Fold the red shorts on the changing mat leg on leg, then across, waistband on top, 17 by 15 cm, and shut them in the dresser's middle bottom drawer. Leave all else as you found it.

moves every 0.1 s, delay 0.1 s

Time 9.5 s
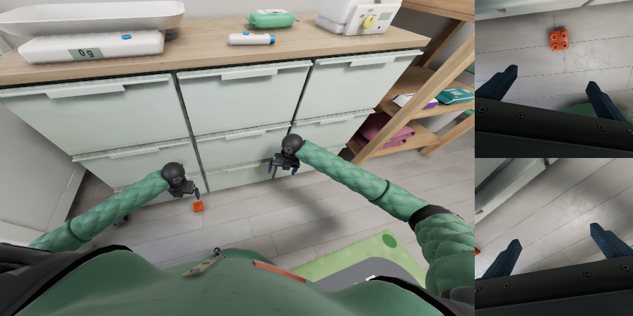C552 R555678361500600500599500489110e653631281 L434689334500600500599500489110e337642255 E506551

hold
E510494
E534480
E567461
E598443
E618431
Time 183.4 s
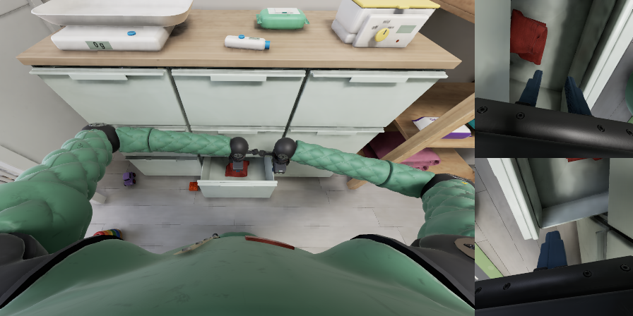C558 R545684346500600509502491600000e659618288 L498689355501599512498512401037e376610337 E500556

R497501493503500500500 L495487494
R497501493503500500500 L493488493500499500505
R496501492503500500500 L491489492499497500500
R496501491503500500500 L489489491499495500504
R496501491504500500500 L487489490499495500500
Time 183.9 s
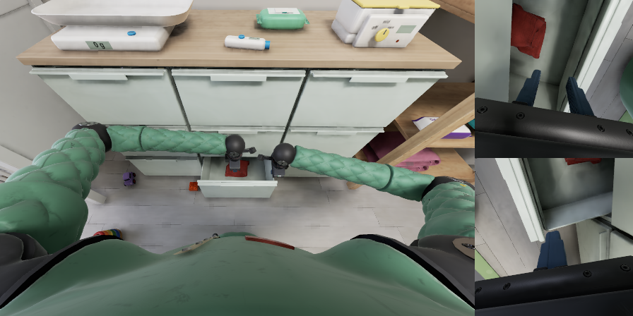C558 R543684343501599515502485599000e660620286 L494682351501599512501512401046e371607336 E500556

R495500490505500500500 L484489490499495500503
R493501489506500500500 L483489490499495500500e483493491
R491502488507500500500 L480490489499495501504
R489503486508499500500 L478490488499495501500
R487504485508500500500 L477491487499495500505
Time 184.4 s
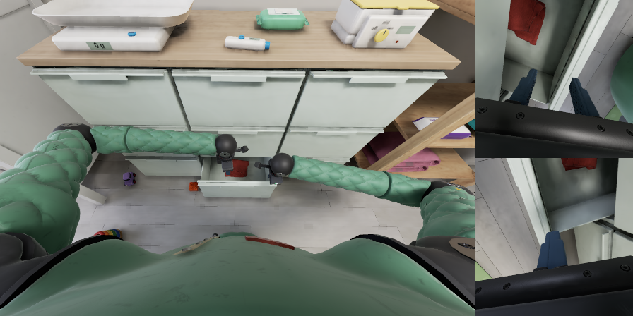C558 R539685337501597526502474597000e659623283 L484676346499600510511510401053e362604332 E500556

R486504484508500501500 L476491488499495500500
R485504484508500501500 L476492488499495500505
R485505486508500500500 L476493488499495500500
R484505485508500500500 L475494488499495500504
R485505487507500500500 L476494489499495500500
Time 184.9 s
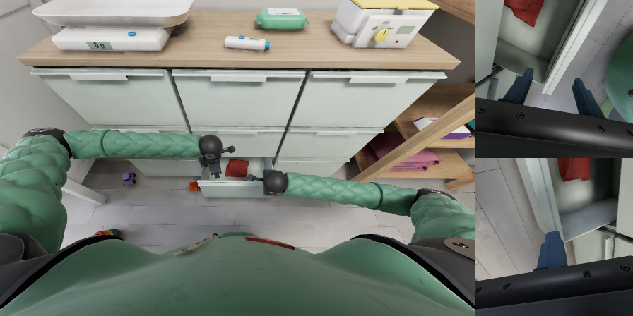C557 R531687329500592540502460592000e655631280 L471672340499600508521508402067e349600323 E500556

R486506490507500500500 L477495490499494500506e479490483
R486506492508500500500 L478496490498494500500
R487506494508500500500 L478496490498494500505
R487507496507500500500 L478496490499494500500
R487507497507500500500 L478496491499494500506
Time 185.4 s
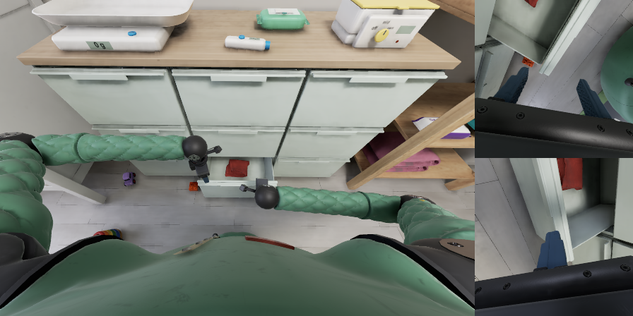C557 R523689325501585552502448585000e648639278 L458668335499600505531506405078e338595313 E500556

R486508497508500500500e484513504 L478496491499494500500
R487509498507500500500 L479497492499494500505
R487510499507500500500 L478498492499494500500
R486509499507500500500 L479497492499494500506
R486510499506500500500 L480497493499494499500
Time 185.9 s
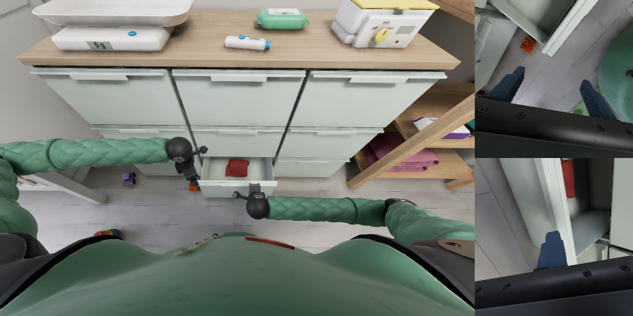C557 R516693324501577563502437577000e641646278 L446667330499600504542504409095e327590301 E500556

R486511500506500500500 L479498494499494499505
R487510501507500500500 L480499494499495500500
R487510502506500500500 L481499493499495500505
R488510502505500500500 L481499493499495500500
R489510502505500500500 L482500494499496500505
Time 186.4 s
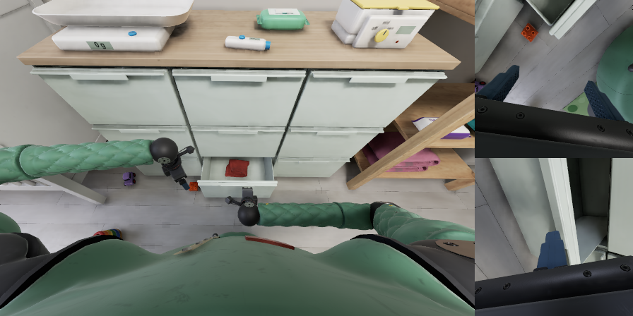C557 R508699325502570572501428570000e634653278 L434665327500600502552501414105e319585289 E500556

R489509502505500500500e486507506 L484500495499496500500
R490508503505500500500 L485500496499496500500
R494505502 L491500498
L498500499
hold
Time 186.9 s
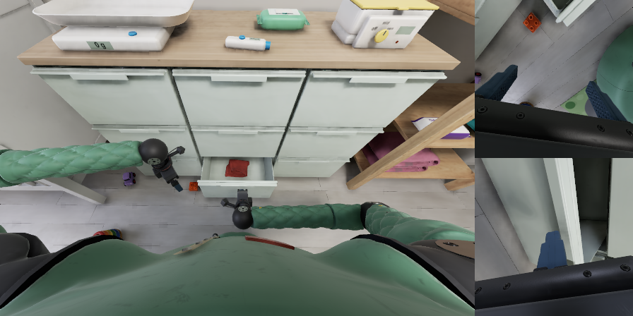C557 R504702326502564576501424564000e628656279 L427665326500600500556500417110e314581281 E500556

hold
hold
hold
L501500499
R501501500 L502500499
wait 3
R500501502
R500501504
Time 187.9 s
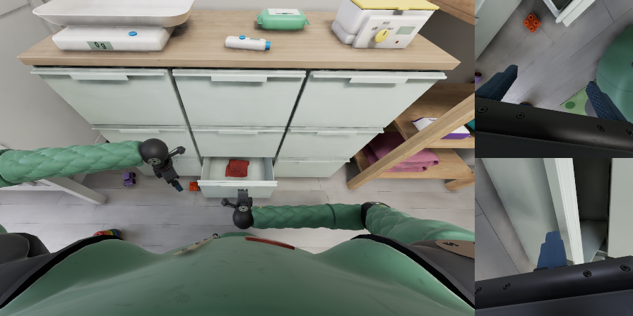C557 R504702326502565576501424565000e628656279 L428665326500600500556500417110e314581281 E500556

R500501506
R500501506
R500500507
R501500507
R501501508
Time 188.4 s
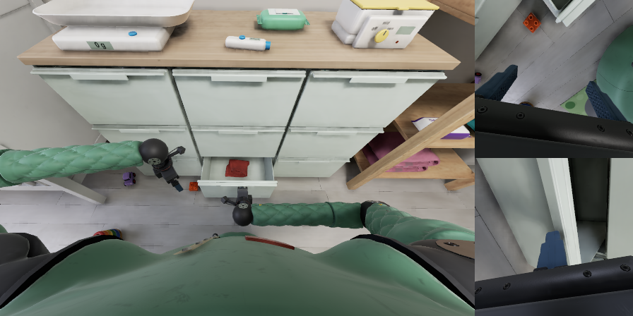C557 R504702330502565576501424565000e628656280 L428665326500600500556500417110e314581281 E500556

R501501511501500500500
R501501514
R501501517
R501501520
R501501521
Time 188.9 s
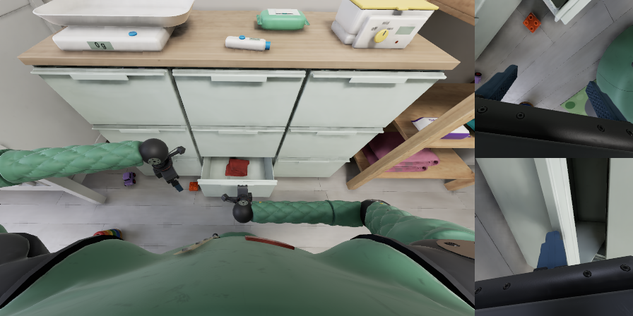C557 R504702332502565576501424565000e628655281 L428665326500600500556500417110e314581281 E500556

R501501524
R500501527e496495516
R500501529
R500501533
R501501537
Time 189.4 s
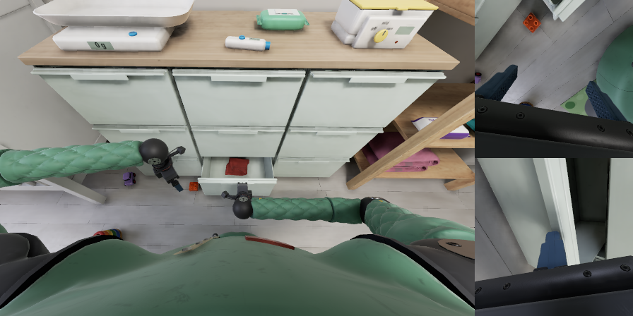C557 R504702335502567574501426567000e628654283 L428665326500600500556500417110e314581282 E500556

R500501529
R500500522
R500500521
R500500521
R500500521
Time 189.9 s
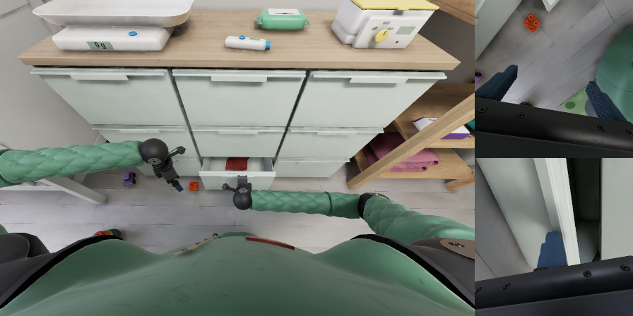C557 R504702344502566575501425566000e627653287 L428665326500600500556500417110e314581281 E500556

R500500521
R500500520
R499500520e495496513
R499500520
R499500520
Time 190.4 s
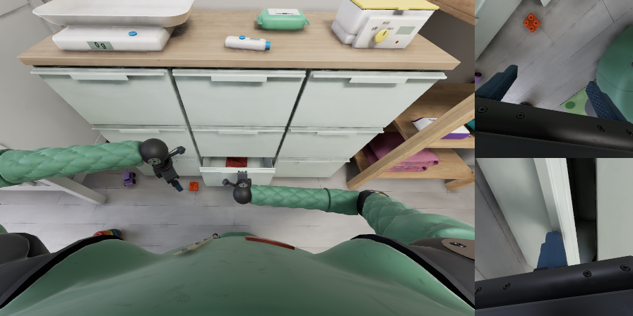C557 R504702351502565576501424565000e627651290 L428665326500600500556500417110e314581281 E500556

R499500519
R499500519502499501500
R499500519
R499500518
R499500517
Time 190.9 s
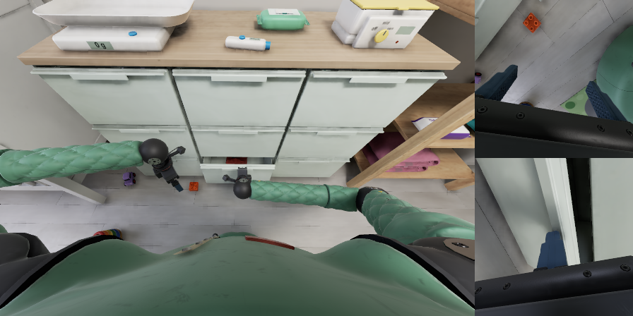C557 R504702357501565576501424565000e627650292 L428665326500600500556500417110e314581281 E500556

R499500517
R499500517
R499500515
R499500514
hold
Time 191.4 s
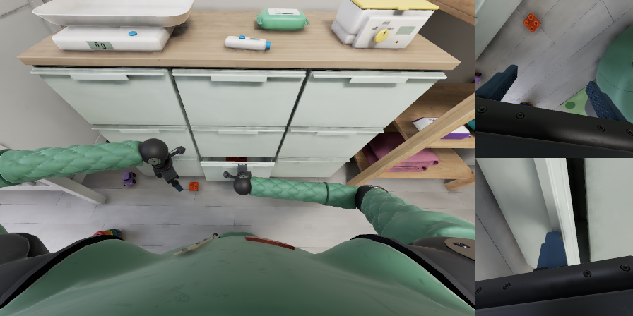C557 R504702361501565576501424565000e626649293 L428665326500600500556500417110e314581281 E500556

R499500510
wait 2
R499500510
R499500512
R499500513
R499500513
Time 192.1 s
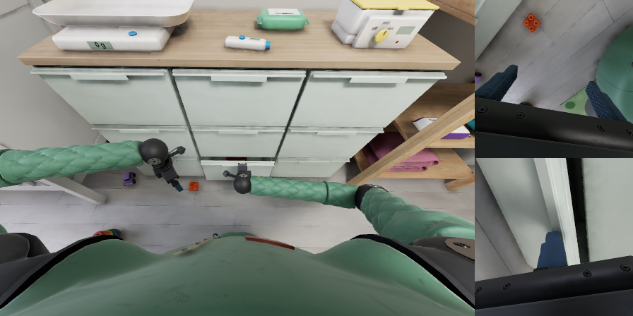C557 R505702362501565576501424565000e626649294 L428665326500600500556500417110e314581281 E500556

R499500513
R499500514
R499500514
R499500514
R499500513
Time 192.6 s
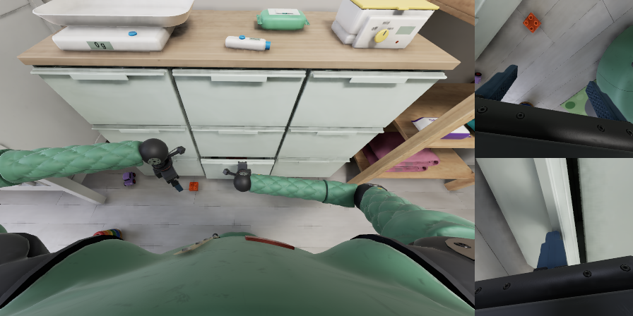C557 R505702365501565576501424565000e626649295 L428665326500600500556500417110e314581281 E500556

R499500513
R499500514e494497510
R499500514
R499499514
R499499514
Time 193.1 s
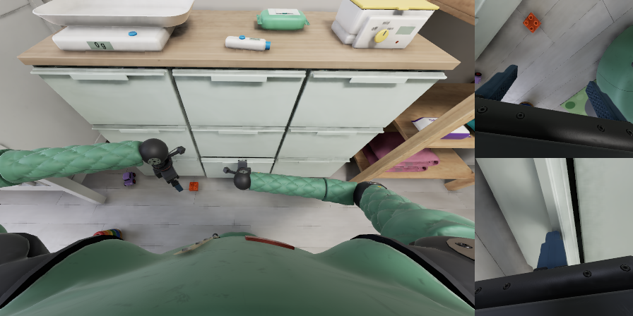C557 R505702367501565576501424565000e625648296 L428665326500600500556500417110e314581281 E500556

R499499514
R499499513
R499499513
R499499514
R499499514
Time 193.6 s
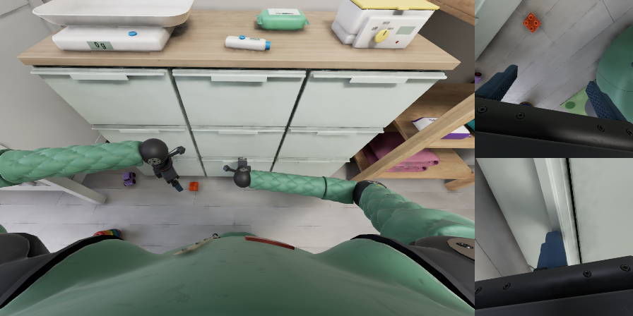C557 R505702369501566576501424566000e625648297 L428665326500600500556500417110e314581281 E500556

R499499514
R499499516
R499499517
R500500500501500500500
R499500500502500500500
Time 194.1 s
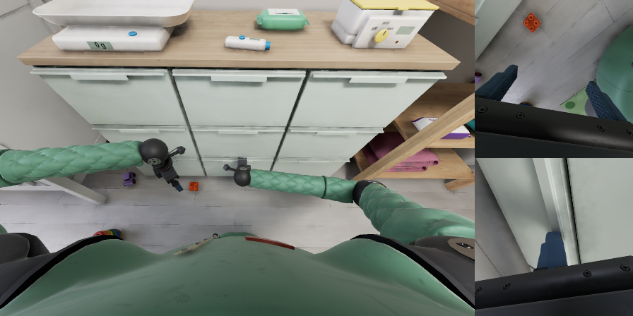C557 R505702370501566575501425566000e625647298 L428665326500600500556500417110e314581281 E500556

hold
R499500504
hold
hold
R499498500502499500500
R499496495501499500510
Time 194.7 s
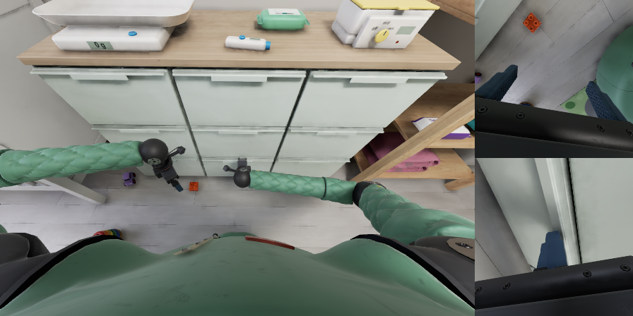C557 R505702369502566575501425566000e625648296 L428665325500600500556500417110e314581281 E500556

R500493490500499501507
R503494486499499501509
R505494485
R505492484498500500510
R507492483497500500500e505496500
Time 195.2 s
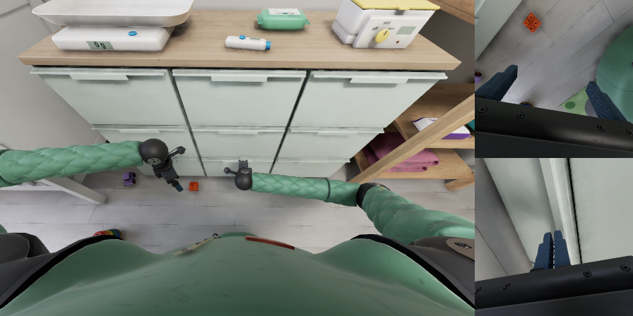C558 R506699363500566575501425566008e628648294 L428665325500600500556500417110e314581281 E500556

R509491484498500500507
R511490484497500500500
R513490484495500500509
R516489484494500500500
R518488482493500500510
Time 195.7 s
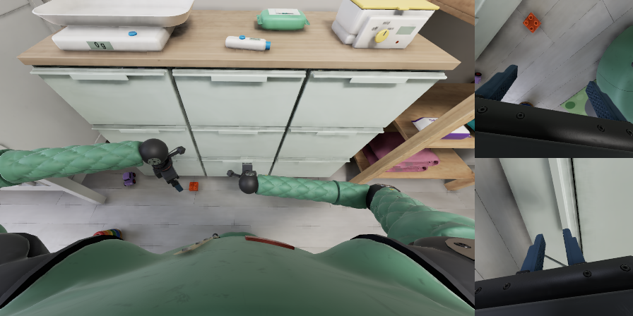C557 R511694355500571571501429571030e634645291 L428665325500600500556500417110e314581281 E500556

R520489482493500500500
R522488482493500500512
R524487482493500500500e520483497
R526487481493500500513
R528487482493500500500
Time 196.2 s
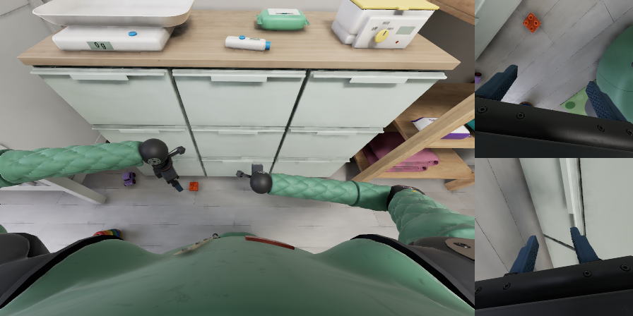C557 R522687345500580561501439580052e646637287 L428665325500600500556500417110e314581281 E500556

R529487483493500500513
R529487483493500500500
R530486483494500500512
R530487484494500500500
R530488485494500500511
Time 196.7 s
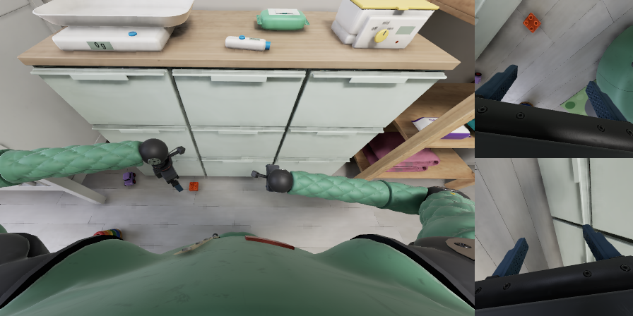C557 R537679335500587550501450587090e660624279 L427665326500600500556500417110e314581281 E500556

R528488487495500500500
R527489488495500500509
R525491489496500500500
R520493491497500500500
R512496494498500500500
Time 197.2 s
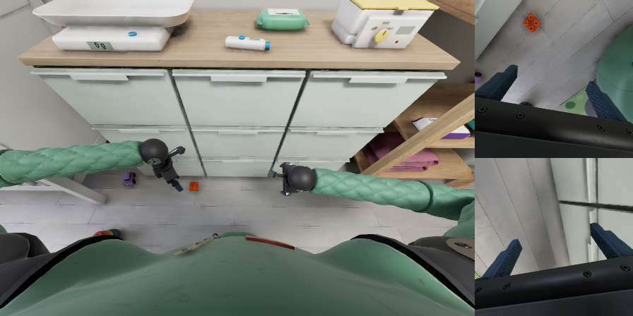C557 R552672328500591542501458591110e673609270 L427665326500600500556500417110e314581281 E500556

hold
R501501500
hold
hold
hold
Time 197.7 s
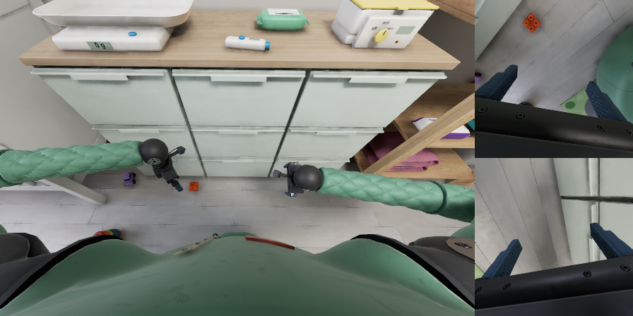C557 R555671327500592540501460592110e675606268 L427665326500600500556500417110e314581281 E500556

hold
hold
hold
hold
hold
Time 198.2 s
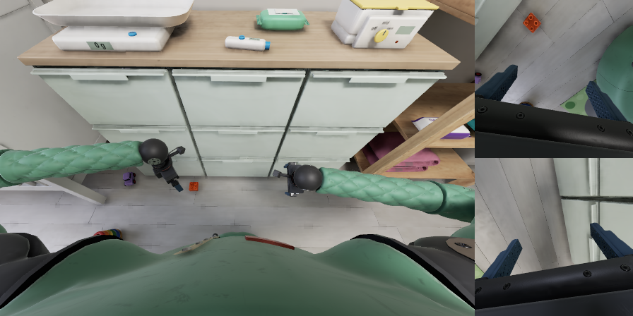C557 R555671327500592540501460592110e675606268 L427665326500600500556500417110e314581281 E500556

done
